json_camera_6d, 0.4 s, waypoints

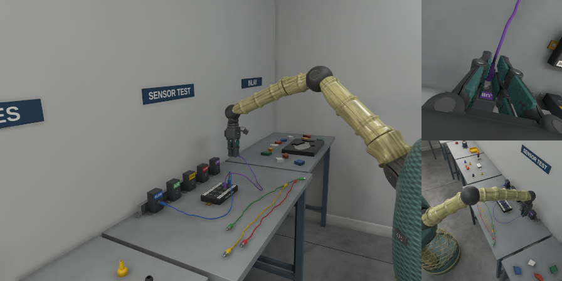R 130 71 1637, 4 97 22, -54 21 -81, 13. Base. Camera 590, -4 -97 -23
{"arm": {"position": [0.130, 0.071, 1.637], "rotation": [0.838, 0.089, -0.538, -0.544, 0.209, -0.813], "gripper": 0.013}, "base": [0.000, 0.000, 0.000]}

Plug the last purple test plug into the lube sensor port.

{"arm": {"position": [0.108, 0.139, 1.672], "rotation": [0.842, 0.098, -0.530, -0.538, 0.212, -0.816], "gripper": 0.000}, "base": [0.000, 0.000, -0.001]}
